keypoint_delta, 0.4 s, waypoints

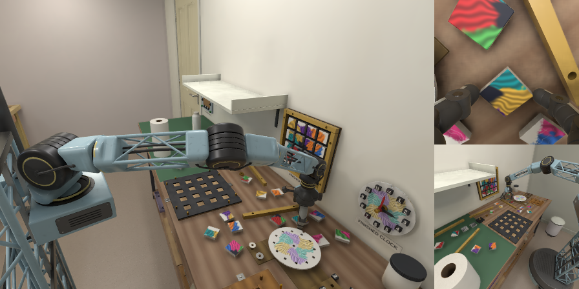R 393 736 800, 0 100 1, 35 0 94, 72, tips 0 -49 176, 30 117 164, 0 46 178, -30 117 164. Base. Camera 1734, 0 42 91, 100 -1 0

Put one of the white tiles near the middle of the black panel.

R481459511506500514495500488t500504499i500492505m500494499r500492505
